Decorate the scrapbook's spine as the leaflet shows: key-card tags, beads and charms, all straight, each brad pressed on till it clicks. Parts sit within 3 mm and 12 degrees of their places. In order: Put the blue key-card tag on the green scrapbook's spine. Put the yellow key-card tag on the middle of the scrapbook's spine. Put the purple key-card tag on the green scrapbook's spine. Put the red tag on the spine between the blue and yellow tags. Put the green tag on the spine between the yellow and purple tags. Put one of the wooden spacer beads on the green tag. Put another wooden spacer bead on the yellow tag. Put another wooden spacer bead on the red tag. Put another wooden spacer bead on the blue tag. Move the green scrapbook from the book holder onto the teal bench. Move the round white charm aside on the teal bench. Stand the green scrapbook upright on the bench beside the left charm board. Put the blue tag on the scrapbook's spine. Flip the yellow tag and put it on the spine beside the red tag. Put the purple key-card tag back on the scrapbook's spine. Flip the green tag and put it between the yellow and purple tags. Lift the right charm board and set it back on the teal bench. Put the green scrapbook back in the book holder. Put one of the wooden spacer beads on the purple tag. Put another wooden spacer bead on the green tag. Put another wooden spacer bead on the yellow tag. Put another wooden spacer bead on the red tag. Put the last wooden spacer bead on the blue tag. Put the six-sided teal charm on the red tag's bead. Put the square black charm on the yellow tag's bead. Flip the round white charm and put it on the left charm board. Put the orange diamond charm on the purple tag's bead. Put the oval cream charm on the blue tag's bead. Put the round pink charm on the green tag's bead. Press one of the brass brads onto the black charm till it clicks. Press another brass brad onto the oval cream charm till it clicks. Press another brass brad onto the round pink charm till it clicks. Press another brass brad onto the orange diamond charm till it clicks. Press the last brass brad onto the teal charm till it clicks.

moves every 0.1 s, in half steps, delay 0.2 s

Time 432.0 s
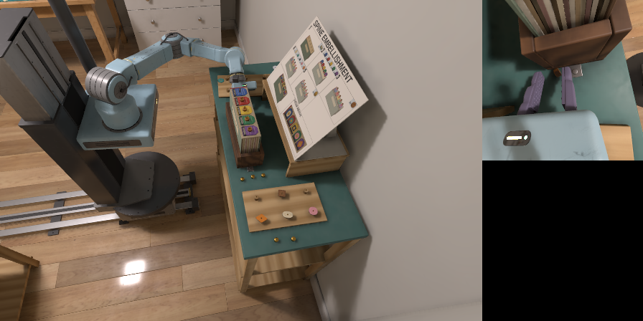C556 R510710463516558420402500480030e429690539

R503514494
R501508499
R503502500
R504498501
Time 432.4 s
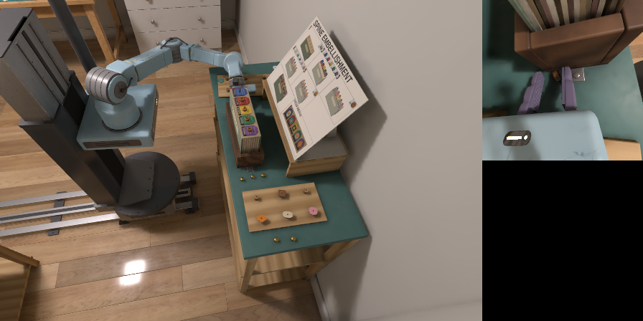C556 R511713462519555418403500477030e428696538

R506496503
R506496503
R506496503
R504496504
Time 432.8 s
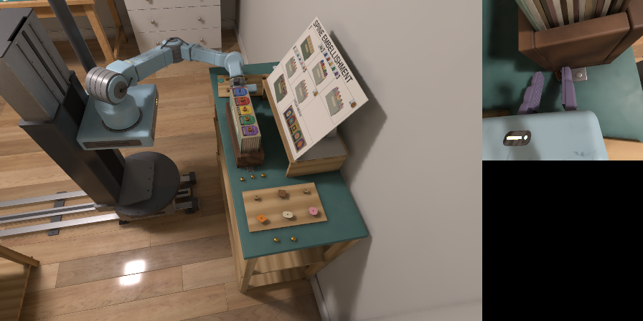C556 R512712462519555418403500478030e428696538

R504498504
R506498505
R507498504
R507500504
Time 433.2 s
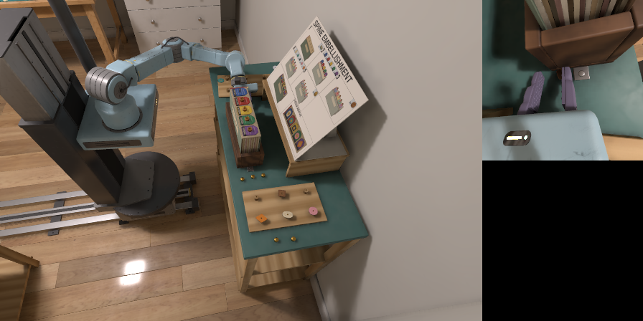C556 R513712463519555418403500478030e429695538

R507498504
R502492507504502501500
R495484509509506502500
R491484510514510502500
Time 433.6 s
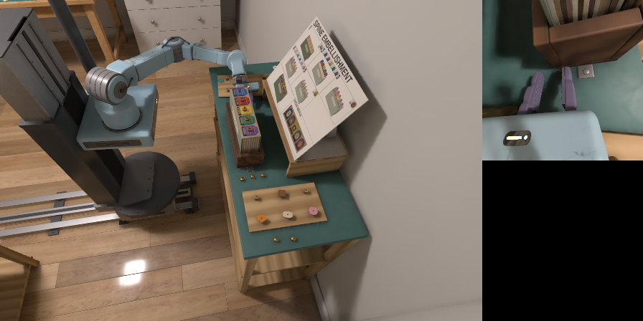C556 R514711464519555419403500478030e430695538

R488486510521514503500e513450501
R489490509519514503500
R493492507514510502500
R496496504507506501500
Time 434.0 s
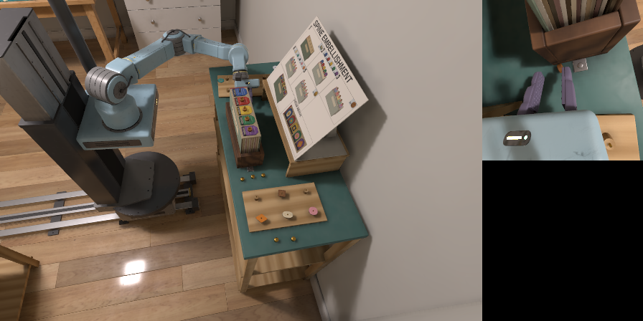C556 R512708466511565425401500486030e432686538

hold
hold
hold
R501506496497494500491
R502512491493486499500
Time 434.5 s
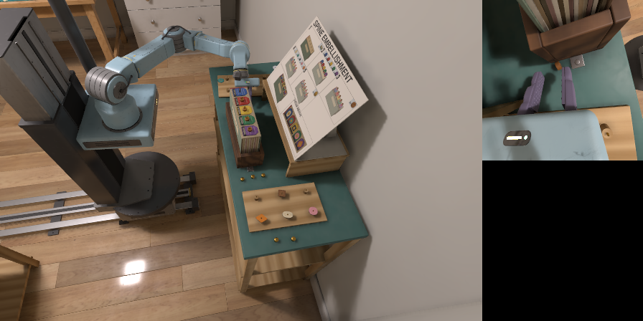C556 R511707467508568427401500490030e433681538

R502514489489480498500
R502514486489478498500
R504516487491482498500
R504516490493490499500
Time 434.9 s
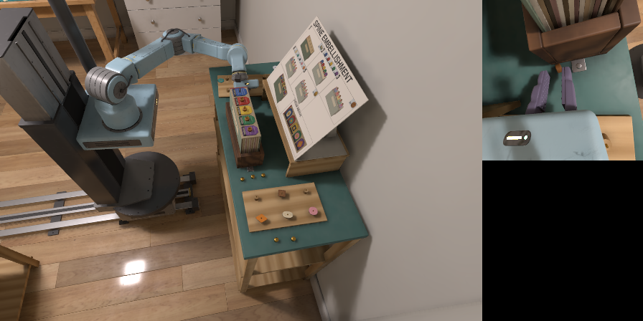C556 R512709466514565425402500481021e431686539

R501516493496496499500
R503514494
R504508498
R507502501
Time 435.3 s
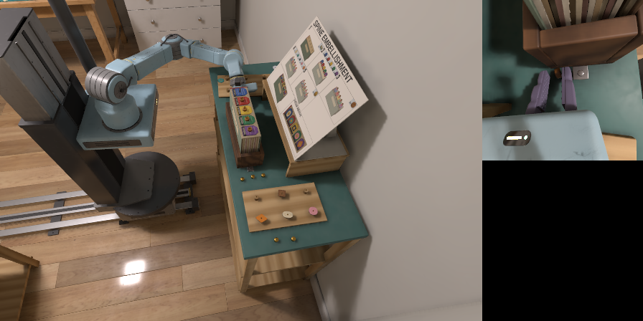C556 R512712463522560423404500472021e429692539

hold
hold
hold
R500500500500500500486
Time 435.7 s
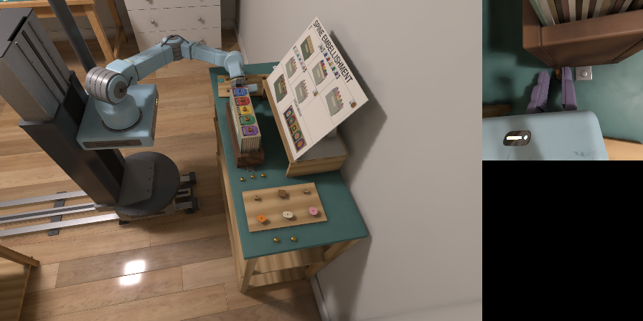C556 R513713463522560423404500472021e429693538

hold
hold
hold
R500502500500500500497
hold
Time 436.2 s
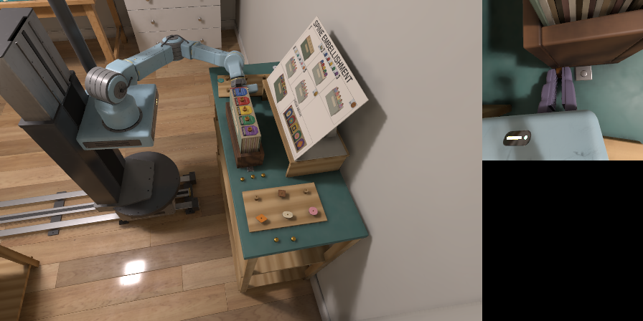C556 R513713463522560423404500472008e429693538

R500500500
hold
R497498506503500500500
R495490517507498495500
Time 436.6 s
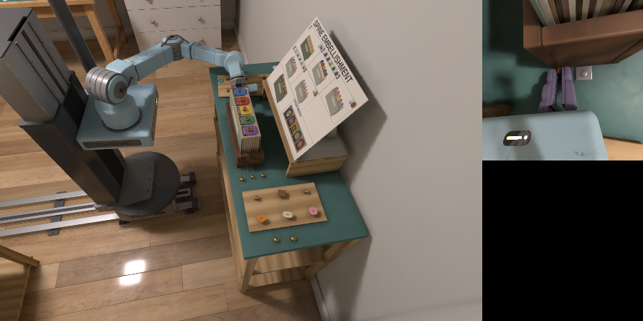C556 R513713463522560423404500472008e429693538

R491486524512498492500
R488484527518496489500
R487490523523496486500
R484496518529496483500e475462515
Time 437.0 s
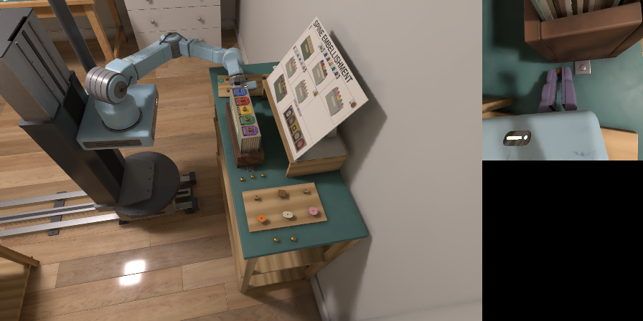C556 R512712466525563427404504471008e427689540

R483500509529496483500
R483502509529494483500
R483502509529494483500
R483500509527494482500
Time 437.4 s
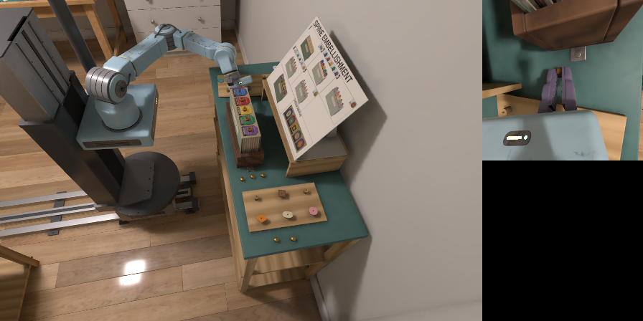C556 R509710470535573441407521471008e422681543

R483502509529496483500
R483500509529496483500
R483500509529494483500e492464500
R483500509530494482500e496470499
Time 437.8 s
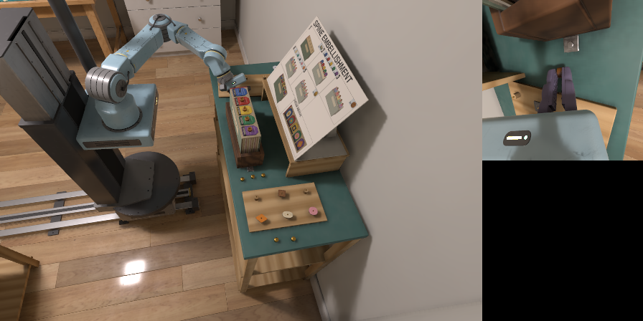C556 R505711472547578459412539474008e418671545

R486504506526496483500e500474497
R487508505523496486500e501480499
R493512505517496491500
R499516501511498494500
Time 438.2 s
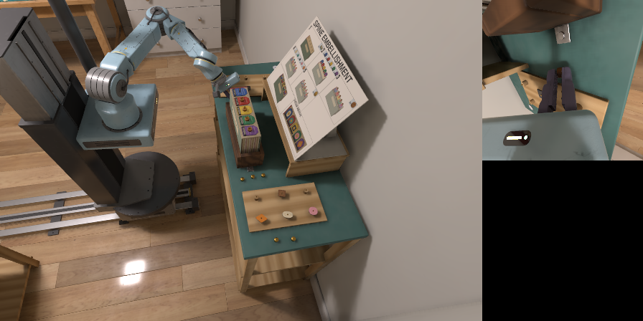C556 R502711474558578478419555481008e417664545

R500512500
R500506500
hold
hold
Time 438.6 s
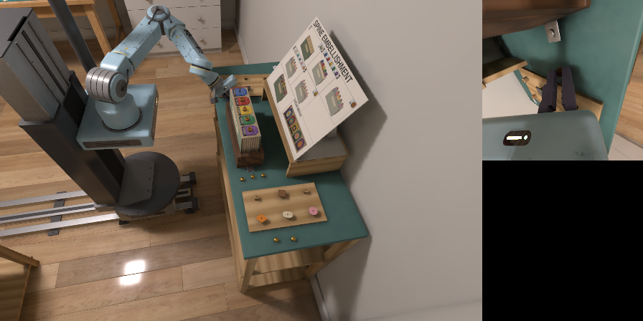C556 R501714474563576486422561485008e418663545

R500500500500500500518
hold
hold
hold
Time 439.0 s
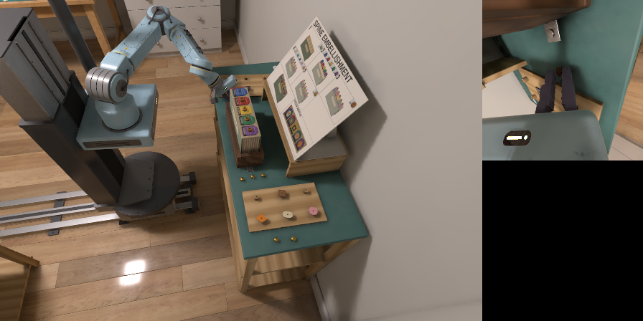C556 R501714474563577486422561485016e418663545

R497500500
R490498499
R486494498
R486492498
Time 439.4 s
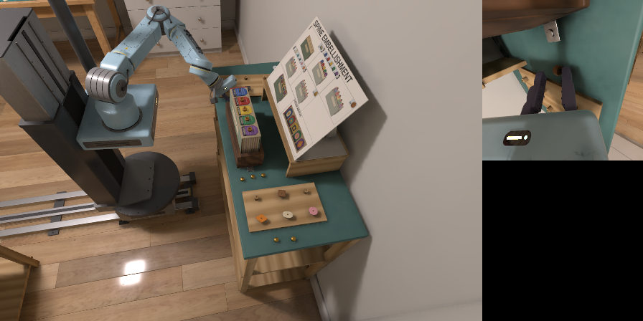C556 R500714474563577486422561485026e418663545

R489488498
R489480498
R490480496497494500500
R494488497489484501500e499514501
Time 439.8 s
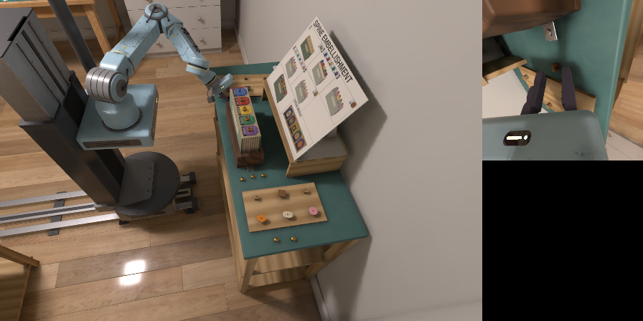C556 R497712474563577486422561485026e416661545

R501494499483476501500
R501496499479472502500
R501496496479470502500
R503496497480470501500
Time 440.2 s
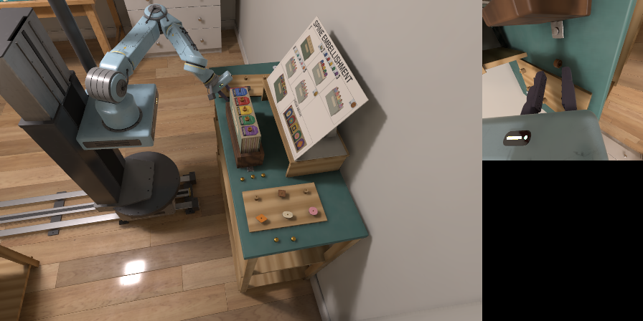C556 R496709473564576488425559469026e416663545

R503496497482470502500e511526499
R501496499479470502500
R500496497479470502500
R500496497479470502500
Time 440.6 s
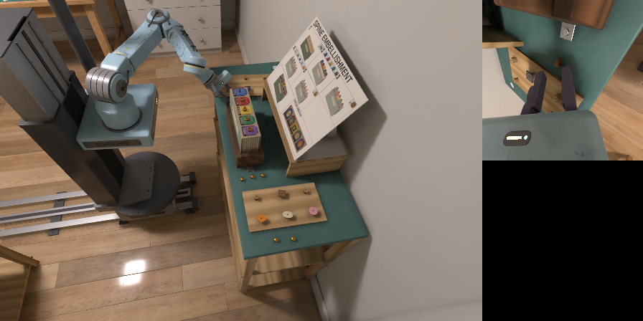C556 R497708473565575491434551444026e417668545

R503496497479470502500
R501496499480472501500
R500496497480472501500e511524494
R500496497480470504500
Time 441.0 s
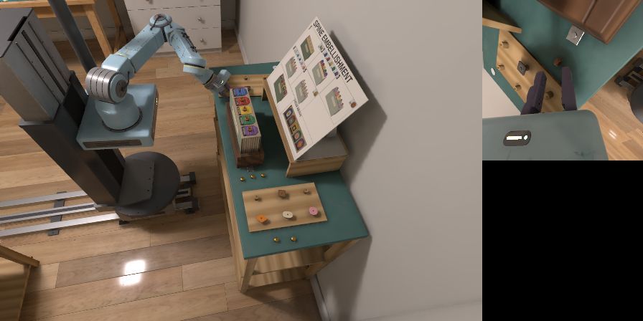C556 R497707472566575494449539423026e419672545

R503498497480470504500
R501498499480470501500
R501498499480470501500
R500500497479470502500e513524495
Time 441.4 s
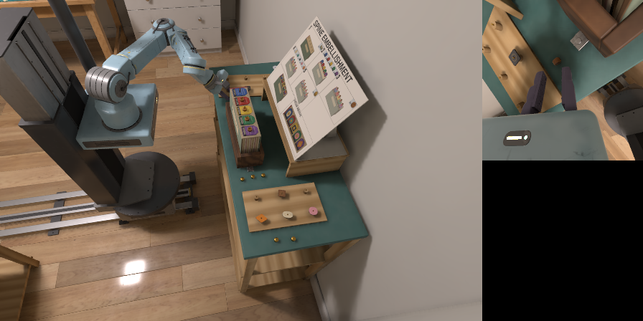C556 R497706472566575497468525409026e422676543

R500502500479472502500
R500504500479472502500
R500506500482474502500
R500506500487478502500
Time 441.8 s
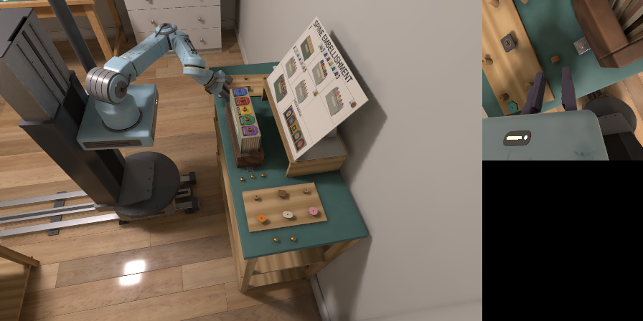C556 R497706472565576500489509401026e425681542

R500502500493488502500
R500502500497494500500
hold
R500500500
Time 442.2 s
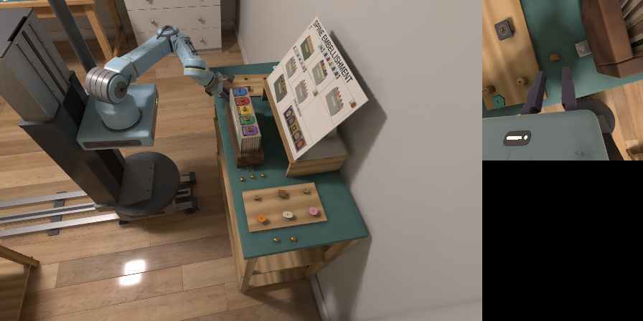C556 R497707472564577502502501400026e426683541

hold
R507504501500498500497
R517514502500494500500
R523522502500492500500e515516492
R526524502500490500500e519524488
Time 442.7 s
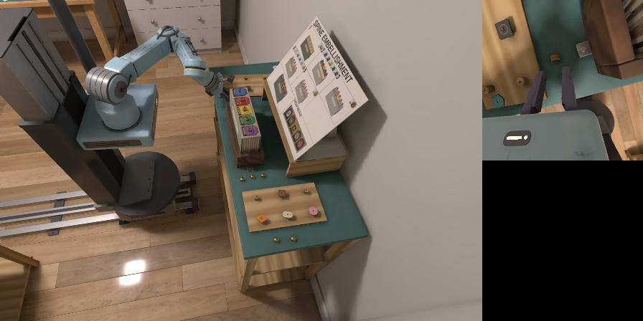C556 R498708472564577503503501400026e427683541

R526522502500492500500e515518492
R520520502500496500500
R511512502500498500496
R504504504
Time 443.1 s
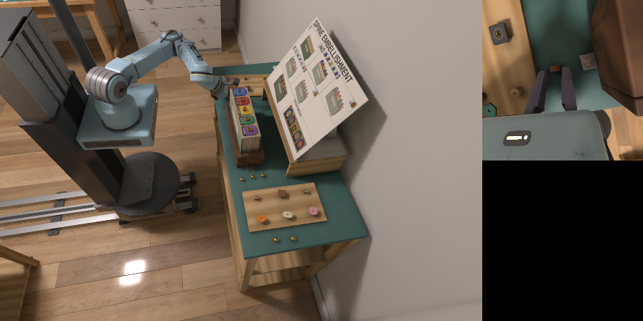C556 R503713472564577506510500400023e430687539

hold
hold
R500500500500500500492
hold
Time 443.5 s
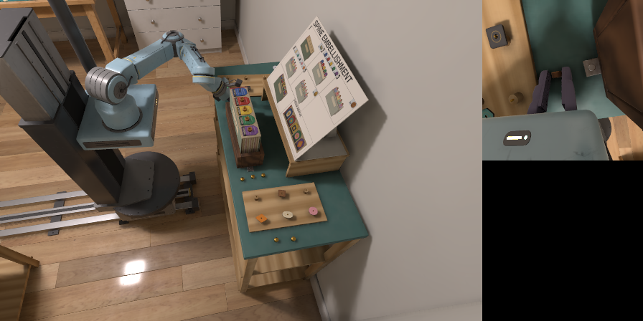C556 R504714473564577507510500401019e431688539

R500500500500500500496
hold
R500500500500500500496
R500500500500500500505
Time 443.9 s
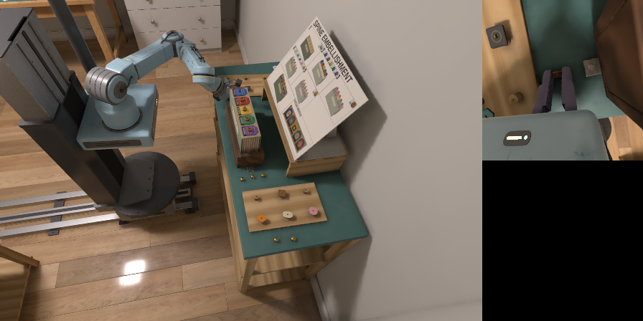C556 R505714473564577507510500401014e430688539

hold
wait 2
R500500500499500501500
R497496500498498509500
R497492500495496517500
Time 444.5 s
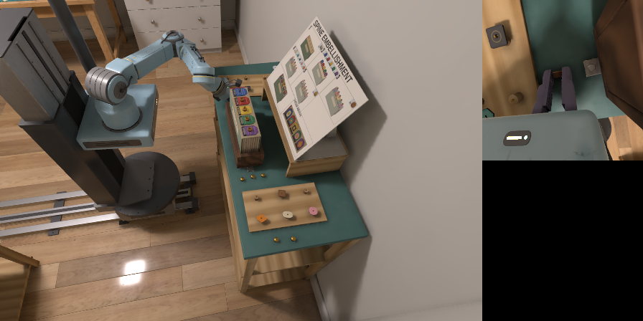C556 R505714473564577507510500401014e430688539

R497490500493494526500
R496492502493492529500
R493496499493490531500
R490500499492490533500e523484486
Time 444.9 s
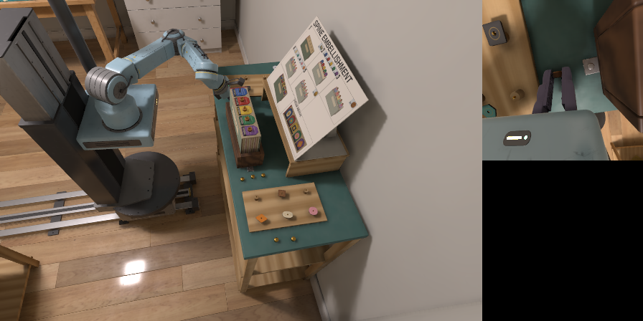C556 R504713473554584506514498401014e433684538

R492502500492492533500
R492502500491492530500
R490502499493492531500
R490500499493492531500
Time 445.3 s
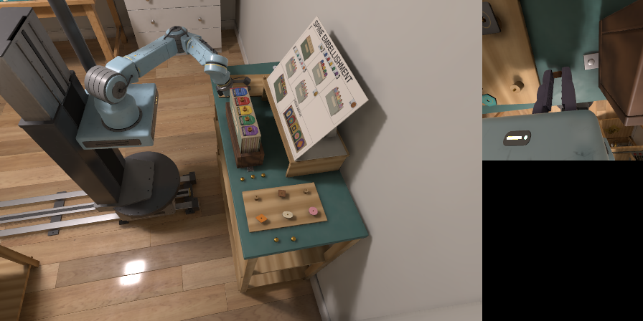C556 R502713473532595503521496402014e438680535

R491502498492492533500
R490502499490492532500e519496488
R490500499491490530500e518498486
R490498499493490531500
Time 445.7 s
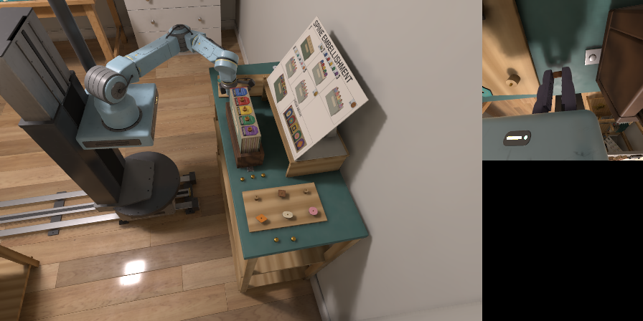C556 R500713473508600499528497404014e442676533

R490502499493492531500
R491510498491494530500
R493508499494494524500
R497510500496496516500
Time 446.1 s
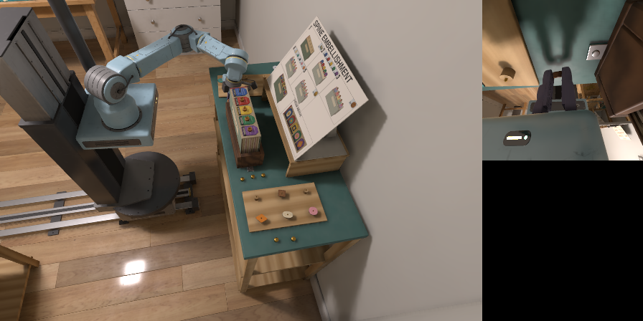C556 R498713473485599493536498407014e445675530

R500506500499498507500
R500502500500498503512
R500500497
hold
